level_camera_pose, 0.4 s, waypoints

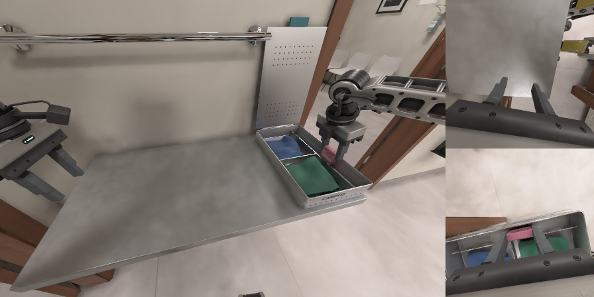R 351 305 368, 29 95 6, 21 0 -98, 49. L -326 249 195, 11 99 1, 9 0 -100, 51. Base. Head -6 39. Camera 371, 0 63 78, 100 0 0
R588576342529595506521500402049 L418562299511599501509500400051 B500500500 E500500

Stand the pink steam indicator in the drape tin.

R588580342529595506521500402047
